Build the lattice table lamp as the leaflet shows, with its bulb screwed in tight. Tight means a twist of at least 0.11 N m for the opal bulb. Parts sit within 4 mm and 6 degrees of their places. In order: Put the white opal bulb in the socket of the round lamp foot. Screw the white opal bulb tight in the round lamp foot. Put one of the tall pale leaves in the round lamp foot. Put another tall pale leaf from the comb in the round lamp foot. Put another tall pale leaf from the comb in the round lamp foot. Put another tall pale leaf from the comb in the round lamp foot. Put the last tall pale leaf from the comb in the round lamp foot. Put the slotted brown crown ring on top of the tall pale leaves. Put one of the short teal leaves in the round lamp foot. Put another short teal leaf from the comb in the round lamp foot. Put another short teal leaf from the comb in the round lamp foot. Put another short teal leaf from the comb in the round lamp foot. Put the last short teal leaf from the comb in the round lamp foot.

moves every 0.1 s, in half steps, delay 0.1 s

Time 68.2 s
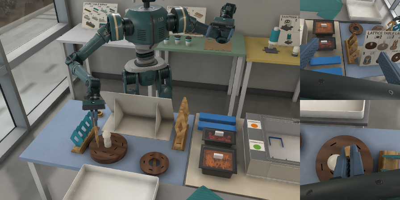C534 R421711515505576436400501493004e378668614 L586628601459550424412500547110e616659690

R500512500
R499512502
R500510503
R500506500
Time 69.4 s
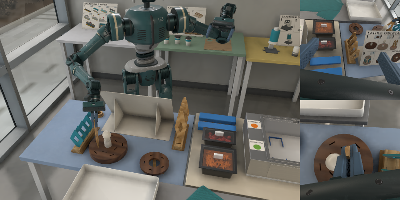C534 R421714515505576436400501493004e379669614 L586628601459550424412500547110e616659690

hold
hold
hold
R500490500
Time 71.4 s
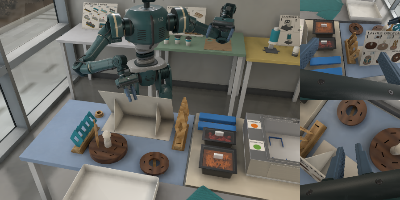C534 R471689539531581450416498446021e392671601 L586628601459550424412500547110e616659690

R601484547502470504500
R604490547502468504503
R603498545502468504500
R603504545502466504500
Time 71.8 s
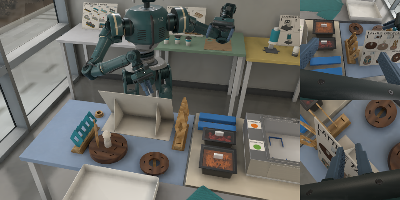C534 R496685551540583461433497426024e407672593 L586628601459550424412500547110e616659690

R603512545502466504500
R603520545502466504500
R601528544502468504500
R599532543502468504500
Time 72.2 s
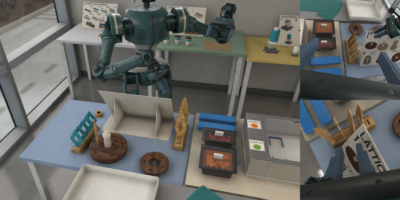C534 R515688559545585471451496413024e424673588 L586628601459550424412500547110e616659690

R594534537500470503500
R582536533500474503500
R563536525499480502500
R541528514500486500500
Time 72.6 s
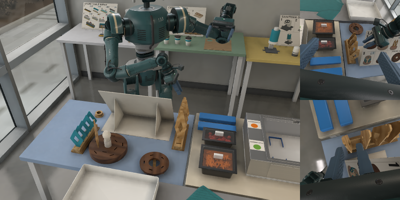C534 R537696568547587483473496404024e440674587 L586628601459550424412500547110e616659690

R520516507
hold
hold
hold
R502522497
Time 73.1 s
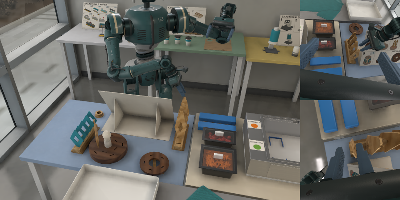C534 R541699569548587485478496403024e444674588 L586628601459550424412500547110e616659690

R506544495498502499497
R509556494
R512558494
R511548495
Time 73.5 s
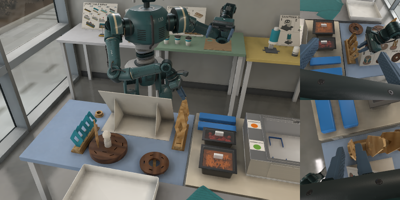C534 R542707569548586484477495403021e444677590 L586628601459550424412500547110e616659690

R507534497
R503516500
R500506500
hold
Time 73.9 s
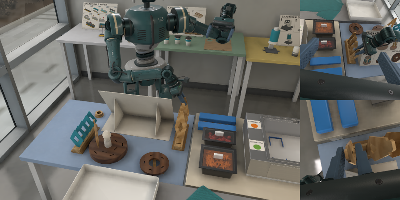C534 R544715568548586484477495403021e445679592 L586628601459550424412500547110e616659690

R500500500500500500479
hold
hold
hold
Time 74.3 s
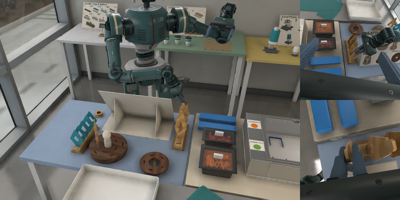C534 R544715568548586484477495403006e445679592 L586628601459550424412500547110e616659690

hold
hold
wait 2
R500474500
R498446499e504486491
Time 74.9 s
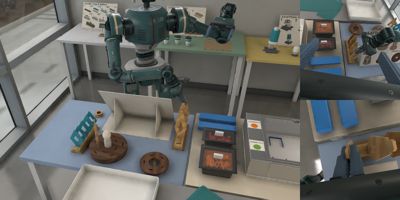C534 R544715568548586485477496403004e445679592 L586628601459550424412500547110e616659690

R489424495e499480484
R480416493501498498500
R473408490
R466400489
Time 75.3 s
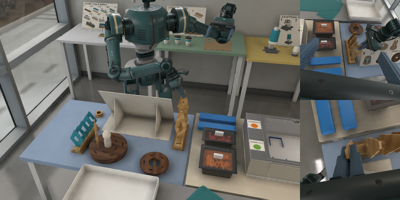C534 R542700567549586485477496403004e444675589 L586628601459550424412500547110e616659690

R465400487500500497500
R462400485500498497500
R461400482500498497500
R458402480
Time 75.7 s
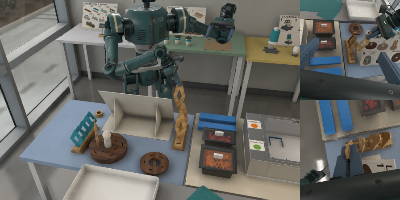C534 R535682565550585485477496403004e440666583 L586628601459550424412500547110e616659690

R455404478501498498500e484458481
R451406473501498498500e484460484
R445418466501500498500
R440426460500500497500
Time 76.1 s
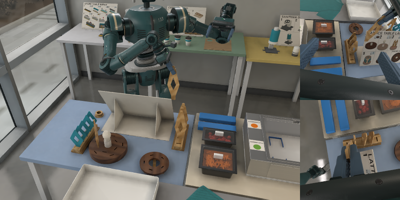C534 R524658560552584486479497402004e436657579 L586628601459550424412500547110e616659690

R437444453
R435466447
R431492439502500501500
R430514433
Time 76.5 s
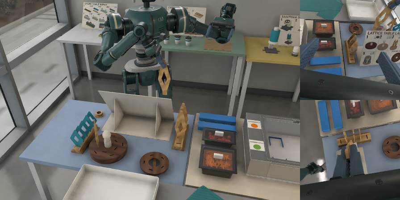C534 R511646550553584486479497402004e429650577 L586628601459550424412500547110e616659690

R428530429
R429542430501502498500
R430552436
R431558439
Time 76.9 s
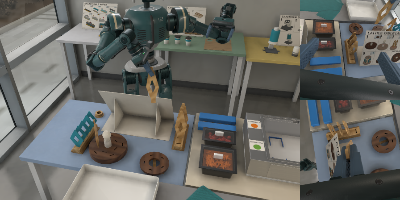C534 R496651536553584487479498402004e419651579 L586628601459550424412500547110e616659690

R430562443500500503500e470520515
R428564449e472520515
R426566453502502501500e470520518
R425566457
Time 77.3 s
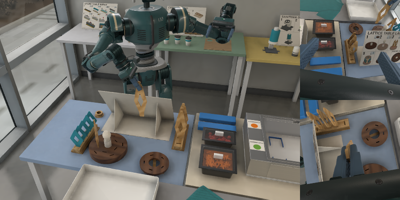C534 R481664523553584487479499402004e411655582 L586628601459550424412500547110e616659690

R424568461500502503500
R422568465
R421568469
R419568472500502503500
